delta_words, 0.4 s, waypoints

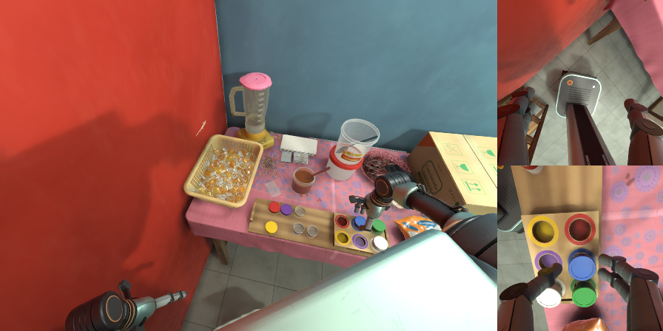R 420 784 360, 0 100 0, 22 0 98, 52, tips 0 -35 146, 12 35 147, -12 34 147. L -250 732 63, 15 98 12, 83 -19 52, 126, tips 0 75 145, 12 -74 147, -12 -74 147. Base. Camera 863, 0 79 62, 100 0 0

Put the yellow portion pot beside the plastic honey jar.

R left 101 up 9 away 26 ccw 26t500500500i500500500m500500500 L right 0 B500500500
